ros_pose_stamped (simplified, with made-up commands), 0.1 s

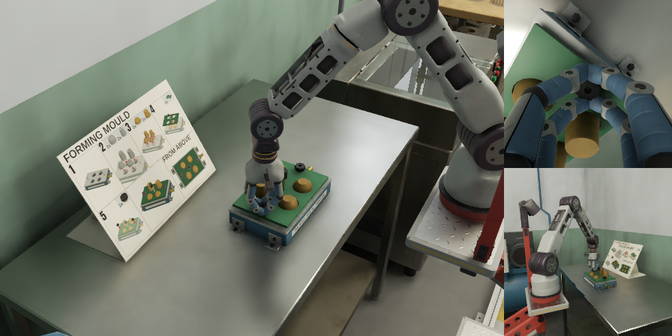R 713 317 79, 1 1 -100, 76 65 1, 0, tips 20 -4 146, 18 4 146, -18 5 146, -18 -3 145. Base. Camera 189 1232 981, 42 -69 -60, -85 -52 0
pose: {position: {x: 0.7129, y: 0.3171, z: 0.0787}, orientation: {x: 0.418, y: 0.908, z: 0.005, w: 0.002}}
gripper: {position: 0.0000}
thumb: {thumb_x: 0.0202, thumb_y: -0.0038, thumb_z: 0.1463}
index: {index_x: 0.0184, index_y: 0.0042, index_z: 0.1463}
middle: {middle_x: -0.0184, middle_y: 0.0051, middle_z: 0.1462}
ring: {ring_x: -0.0184, ring_y: -0.0033, ring_z: 0.1452}
base: {forward: 0.0000, left: 0.0000, turn_left: 0.000}

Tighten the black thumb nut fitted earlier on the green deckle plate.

pose: {position: {x: 0.7125, y: 0.3169, z: 0.0787}, orientation: {x: 0.634, y: 0.774, z: 0.004, w: 0.002}}
thumb: {thumb_x: 0.0182, thumb_y: 0.0162, thumb_z: 0.1342}
index: {index_x: 0.0184, index_y: -0.0236, index_z: 0.1284}
middle: {middle_x: -0.0184, middle_y: -0.0229, middle_z: 0.1283}
ring: {ring_x: -0.0184, ring_y: 0.0213, ring_z: 0.1294}
base: {forward: 0.0000, left: 0.0002, turn_left: 0.000}
